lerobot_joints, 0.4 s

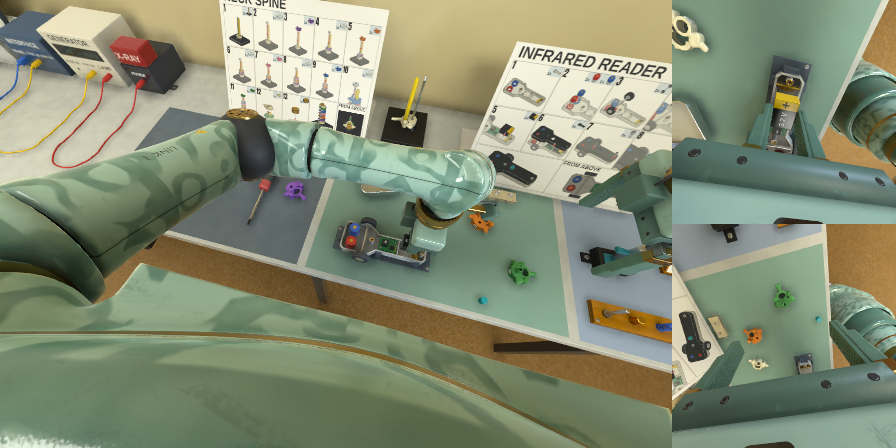R joints 99 73 -95 124 -125 106 -72, 381 -328 1005, 0 0 -100, -100 1 0, 110. L joints 70 -2 -89 90 100 -112 -143, 362 -87 875, 1 0 -100, -100 2 -1, 29. Torso joints 346. Base. Camera 124 16 1361, 43 11 -89, 25 -97 0
{"right_j1.pos": 98.8, "right_j2.pos": 73.5, "right_j3.pos": -95.1, "right_j4.pos": 124.4, "right_j5.pos": -124.6, "right_j6.pos": 106.0, "right_j7.pos": -72.1, "right_grip.pos": 100, "left_j1.pos": 70.4, "left_j2.pos": -2.0, "left_j3.pos": -89.3, "left_j4.pos": 89.8, "left_j5.pos": 99.8, "left_j6.pos": -111.7, "left_j7.pos": -143.3, "left_grip.pos": 26, "t1.pos": 346.1, "forward.pos": 0.0, "left.pos": 0.0, "turn_left.pos": 0.0}

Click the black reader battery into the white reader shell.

{"right_j1.pos": 98.8, "right_j2.pos": 73.5, "right_j3.pos": -95.1, "right_j4.pos": 124.5, "right_j5.pos": -124.6, "right_j6.pos": 106.0, "right_j7.pos": -72.1, "right_grip.pos": 100, "left_j1.pos": 67.1, "left_j2.pos": -2.3, "left_j3.pos": -90.2, "left_j4.pos": 87.0, "left_j5.pos": 95.2, "left_j6.pos": -109.0, "left_j7.pos": -146.9, "left_grip.pos": 17, "t1.pos": 346.1, "forward.pos": 0.0, "left.pos": 0.0, "turn_left.pos": 0.0}
